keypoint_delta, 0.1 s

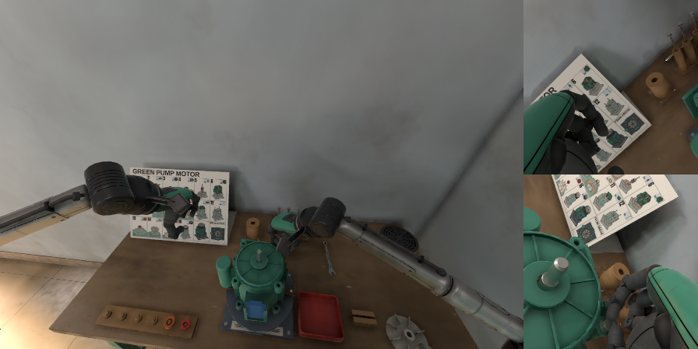R 55 481 338, 1 100 0, -62 0 78, 0, tips 12 40 105, 21 56 108, 6 44 70, -10 41 63, -21 40 57. L -187 375 325, 1 100 0, -26 1 -97, 21, tips 17 -22 106, 17 -72 107, 7 -43 74, -10 -40 66, -21 -39 60. Base. Camera 692, 0 57 82, 100 0 0

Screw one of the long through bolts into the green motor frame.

R499501497500501500500501500t504502499i501497498m500500501l501500499 L500500499498499496500499505i500500500m500499499r500500499l501500499 B500500500
